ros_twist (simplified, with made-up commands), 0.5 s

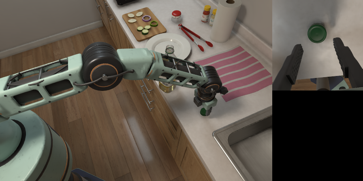R 508 -606 43, 10 -9 -99, -68 -74 0, 50. Camera 18 -566 821, 50 30 -81, 39 -92 -9

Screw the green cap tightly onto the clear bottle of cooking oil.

twist: {linear: {x: 0.010, y: -0.011, z: -0.052}, angular: {x: 0.00, y: 0.00, z: 0.00}}
gripper: {position: 0.050}
